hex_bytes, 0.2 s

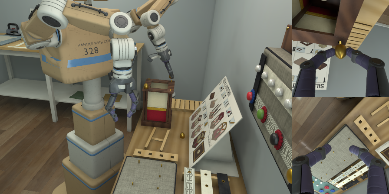R -67 417 710, 0 100 0, 84 0 55, 36, tips 0 -26 146, 0 26 146. L 148 426 1157, 39 92 5, -11 0 99, 18, tips 0 18 145, 0 -16 145. Base. Camera 668, 1 43 90, 100 -3 0

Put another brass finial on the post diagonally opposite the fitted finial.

8018047FE800800800B768008008008008008007EE7FA807800800800F9D800800800800800800800800800
